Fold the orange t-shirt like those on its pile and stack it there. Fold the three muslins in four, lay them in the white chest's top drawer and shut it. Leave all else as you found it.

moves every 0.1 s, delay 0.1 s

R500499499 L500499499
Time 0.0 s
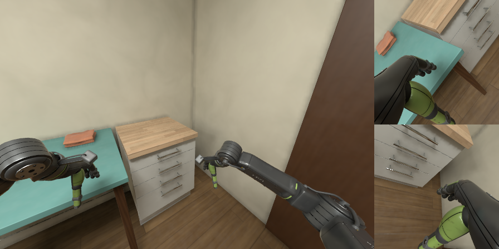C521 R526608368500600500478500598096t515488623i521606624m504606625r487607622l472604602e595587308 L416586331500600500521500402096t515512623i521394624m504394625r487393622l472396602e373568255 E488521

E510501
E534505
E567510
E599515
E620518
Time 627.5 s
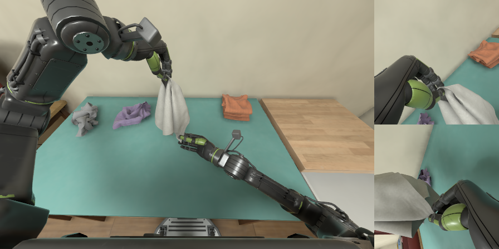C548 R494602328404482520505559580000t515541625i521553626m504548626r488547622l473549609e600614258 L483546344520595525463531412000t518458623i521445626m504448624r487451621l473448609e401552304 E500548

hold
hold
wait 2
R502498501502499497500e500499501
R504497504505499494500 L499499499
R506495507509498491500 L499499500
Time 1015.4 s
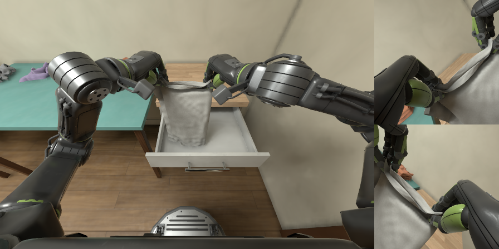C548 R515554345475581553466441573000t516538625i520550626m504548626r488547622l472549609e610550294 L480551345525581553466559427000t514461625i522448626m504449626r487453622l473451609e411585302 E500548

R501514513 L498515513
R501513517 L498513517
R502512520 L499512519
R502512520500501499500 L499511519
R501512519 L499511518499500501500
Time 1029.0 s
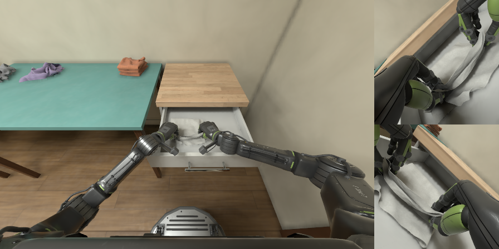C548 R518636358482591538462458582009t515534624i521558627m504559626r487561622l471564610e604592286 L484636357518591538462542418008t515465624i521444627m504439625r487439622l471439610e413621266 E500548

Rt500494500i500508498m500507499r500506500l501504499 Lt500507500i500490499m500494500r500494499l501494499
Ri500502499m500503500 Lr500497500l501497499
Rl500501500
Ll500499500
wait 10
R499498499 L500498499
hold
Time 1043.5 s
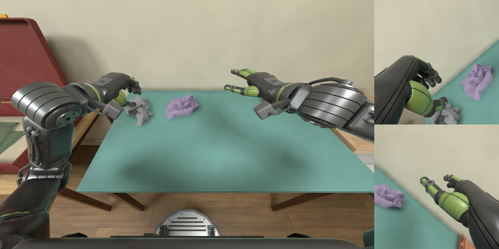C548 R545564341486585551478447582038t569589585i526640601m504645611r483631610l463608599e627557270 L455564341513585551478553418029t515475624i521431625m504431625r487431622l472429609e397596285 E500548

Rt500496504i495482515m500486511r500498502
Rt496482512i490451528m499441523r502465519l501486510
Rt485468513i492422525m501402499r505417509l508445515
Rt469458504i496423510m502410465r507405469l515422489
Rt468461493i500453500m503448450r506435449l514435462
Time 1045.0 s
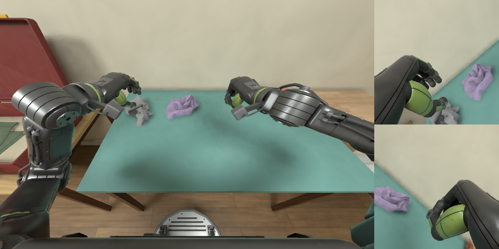C548 R535571349485585551476447581000t529547582i517549625m506543575r490540566l478539559e620563282 L455564341513585551478553418029t515475624i521431625m504431625r487431622l472429609e397596285 E500548

R471522521t499498499l500500501
R472522521501499500500t499498499e476515522
R472523521501499500500i498500500e475514520
R472522521t498499500
R472523522t498500500i499499500
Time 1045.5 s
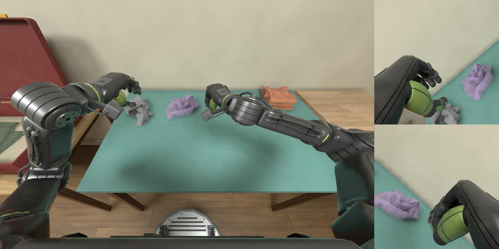C548 R519584361484584552474446580000t526543580i517549625m506543575r490540566l478539560e606572295 L455564340513585551478553418029t515475624i521431625m504431625r487431622l472429609e397595285 E500548

R472523522t498501500
R472523522t497501500
R472522523
R472522523t499500500i499501500e470510512
R472521524t499500500
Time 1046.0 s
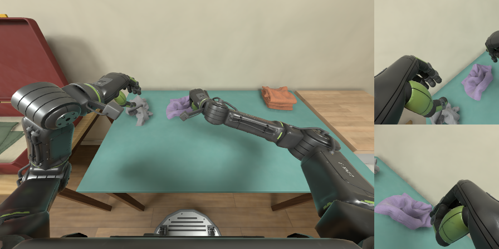C548 R503598374483584551474446580000t522544580i517547624m506543575r490540566l478539560e589581303 L455564340513585551478553418029t515475624i521431625m504431625r487431622l472429609e397595285 E500548

R472521524
R473523523
R474523523
R476524522i499502501
R478526521
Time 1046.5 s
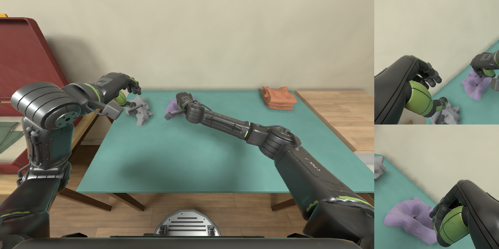C548 R487611388484584551474446580000t522543580i518546624m506543575r490540566l478539560e571586308 L455564340513585551478553418029t515475624i521431625m504431625r487431622l472429609e397595284 E500548

R481528520e467506500
R484531517i500501500e467506499
R488530515
R492524510
R497516506
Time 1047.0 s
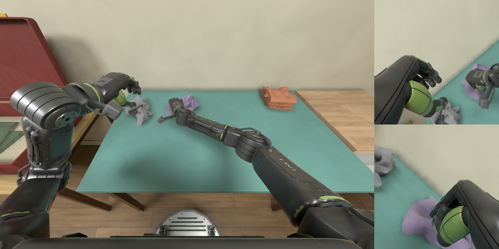C548 R476627398483584552474446580000t522544580i517547624m506543575r490540566l478539560e552590308 L455564340513585551478553418029t515475624i521431625m504431625r487431622l472429609e397595285 E500548

R500507502
hold
R501498499500499500500
hold
hold
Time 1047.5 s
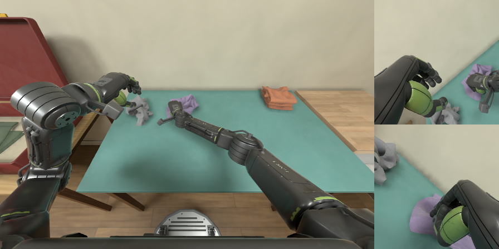C548 R475632400483584552473446580000t522544580i517548624m506543575r490540566l478539560e548591307 L455563340514585551478553418029t515475624i521431625m504431625r487431622l472429609e398595285 E500548

hold
hold
R502497499
R503497500
hold
hold
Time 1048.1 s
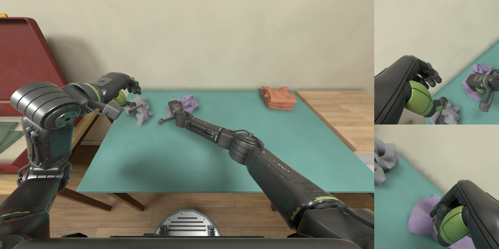C548 R475632400483584552473446580000t522544580i517548624m506543575r490540566l478539560e548591307 L455564340514585551478553418029t515475624i521431625m504431625r487431622l472429609e398595285 E500548

hold
R501500498
R501502498
R501504499
R500504499
R500504498500500501500e497498501
R501504498e498496502
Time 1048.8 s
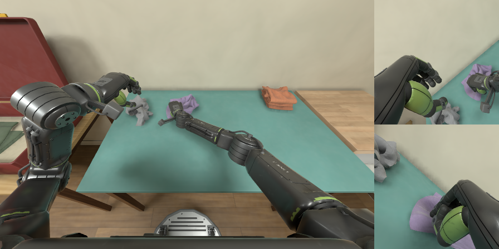C548 R475634400483584552473446580000t522544580i517548624m506543575r490540566l478539560e547592306 L455564340514585551478553418029t515475624i521431625m504431625r487431622l472429609e397595285 E500548

R502504499e497497502
R501504499e496498501
R500504499e496499501
R501503499e496499501
R501504498e496499500
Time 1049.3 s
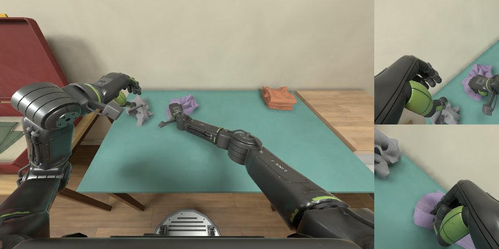C548 R475637400483584552473445580000t522544580i517548624m506543575r490540566l478539560e547591307 L455564340514585551478553418029t515475624i521431625m504431625r487431622l472429609e397595285 E500548

R501504498e496500499
R501504498500501500500e496502499
R501498499500500500500i499503501e499500500
hold
Ri500498500
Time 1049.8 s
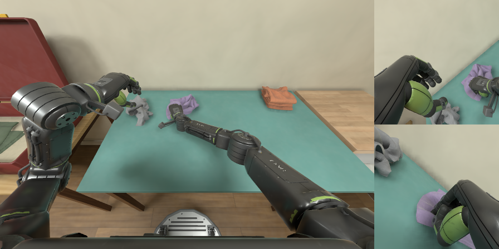C548 R475638400482584552474445579000t522544580i517550625m506543575r490540566l478539560e546591307 L455564340514585551478553418029t515475624i521431625m504431625r487431622l472429609e397596285 E500548

Ri501496499
Ri501496499
hold
R501499498
R502500493
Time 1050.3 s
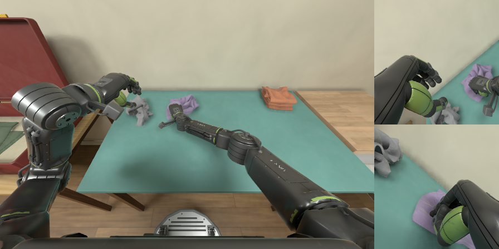C548 R475638400482584552474445579000t522544580i517548625m506543575r490540566l478539560e546591307 L455564340514585551478553418029t515475624i521431625m504431625r487431622l472429609e397596284 E500548

R502501487
R503501481500499500500
R504502477500498500500i500498499
R505503475500498500500
R505504475500498500500i500497499
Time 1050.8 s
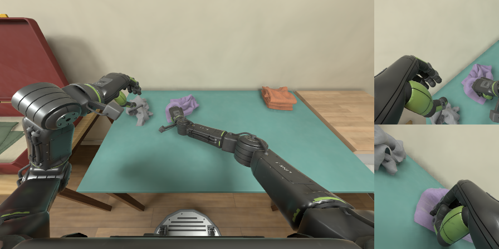C548 R476638393482584552472445579000t522544580i517549625m506543575r490540566l478539560e554594306 L455564340514585551478553418029t515475624i521431625m504431625r487431622l472429609e397596284 E500548

R506504476499497500500i500498500
R506505476499497500500
R507505476499497500500i501493498
R507506475499496500500i501492498
R509506475499496499500i501491497
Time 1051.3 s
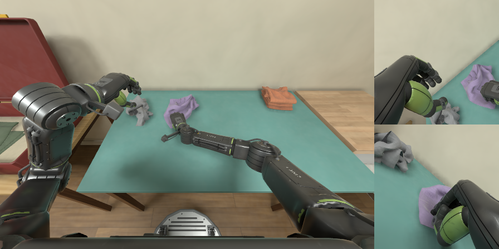C548 R478639382479583551469445577000t522544580i516553626m506543575r490540566l478539560e564598303 L455564340514585551478553418029t515475624i521431625m504431625r487431622l472429609e397596285 E500548

R510507475499496499500
R511507476499495500500i502488496
R512507476499494500500i502487496
R514508476499494499500i502485495
R515508476498494499500i502487496
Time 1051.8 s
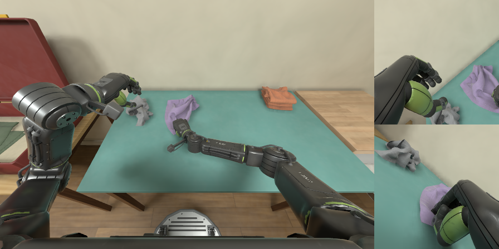C548 R483639368474583550462444574000t522544580i516553626m506543575r490540566l478539560e576600298 L455564341514585551478553418029t515475624i521431625m504431625r487431622l472429609e397596285 E500548

R515509477498494499500i502487495
R516509477498494499500i502487495
R517509477498494499500
R517510477498495499500i502490496
R517510477499495499500i502490496
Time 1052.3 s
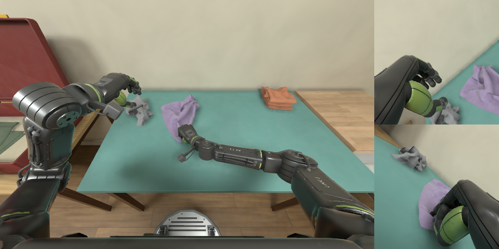C548 R490639357469583546454444569000t522544580i517547624m506543575r490540566l478539560e588599293 L455564341514585551478553418029t515475624i521431625m504431625r487431622l472429609e397596285 E500548

R517509478499494499500
R518509479498494499500
R518509479498495499500i501492497
R519509479499495499500i500492497
R520509479499495499500
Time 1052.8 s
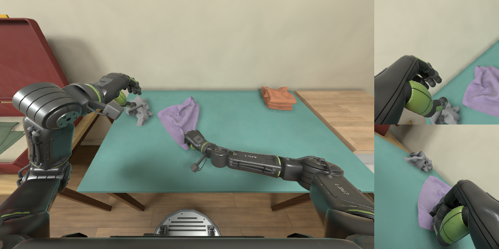C548 R498639346465583543447444564000t522544580i519546624m506543575r490540566l478539560e600597287 L455564341514585551478553418029t515475624i521431625m504431625r487431622l472429609e397596285 E500548

R520509480499495499500i500492497
R520509482498496499500
R517508486498497500500
R513508490499497500500i502489496
R507508494
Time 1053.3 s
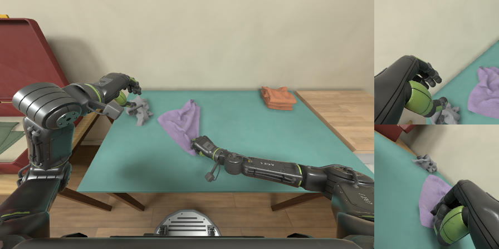C548 R507639337461583540442444560000t522544580i517550625m506543575r490540566l478539560e610594278 L455564341514585551478553418029t515475624i521431625m504431625r487431622l472429609e397596285 E500548

R503508497
Ri502488495
hold
R502507498i502488495
R503506497i502488495
R502505498
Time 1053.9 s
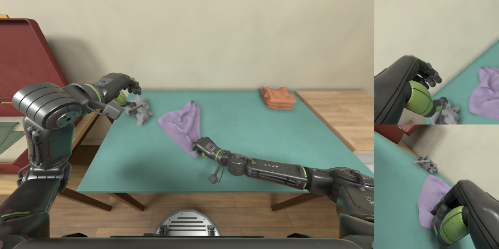C548 R508639336460583540441444558000t522544580i517548624m506543575r490540566l478539560e611593277 L455564341514585551478553418029t515475624i521431625m504431625r487431622l472429609e397596285 E500548

hold
R502504499i502489495
R502503498
hold
hold
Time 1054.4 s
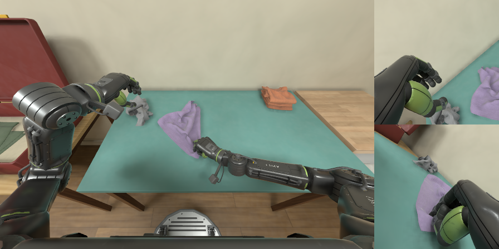C548 R509638335461583539441445559000t522544580i519542622m506543575r490540566l478539560e611593277 L455564341513585551478553418029t515475624i521431625m504431625r487431622l472429609e397596285 E500548

R501503499i499496498
R501502499i500495498
R501501499i499498499 B499499500
Ri499498499 B494494500
Ri499499499 B485485500
Ri499499500 B476475500
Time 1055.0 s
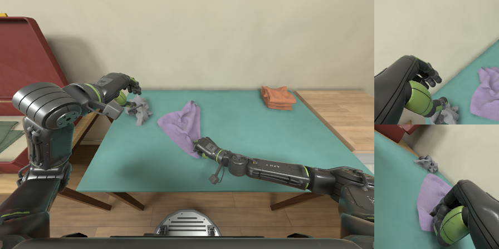C548 R510638334461584538441445559000t521543581i518544623m506543575r490540566l478539560e612592276 L455564340514585551478553418029t515475624i521431625m504431625r487431622l472429609e398596284 E500548

Ri499500500 B468467500
Ri499497499 B462461499
Ri499497499 B458457499
B457456500
B459457500
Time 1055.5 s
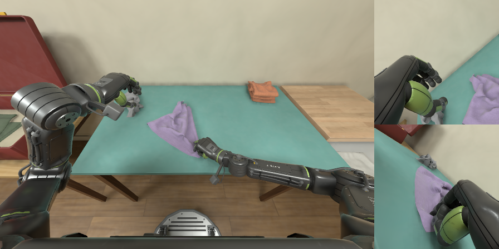C548 R509638335461583539441445559000t522544580i517546624m506543575r490540566l478539560e609592278 L455563340513585551477553418029t515475624i521431625m504431625r487431622l472429609e395596288 E500548

Ri499498499 B461460500
B467466500
B474473500
B482482500
B491491500
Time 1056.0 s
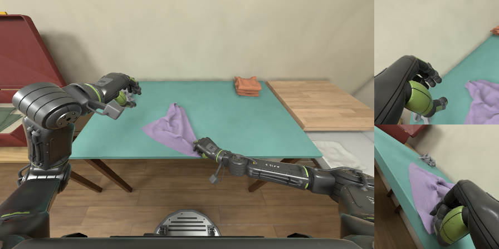C548 R509639335461583539441445559000t522544580i517547624m506543575r490540566l478539560e609592278 L455563341513585551478553418029t515475624i521431625m504431625r487431622l472429609e395596287 E500548

Ri499498499
hold
Ri500497499
Ri499498499
hold
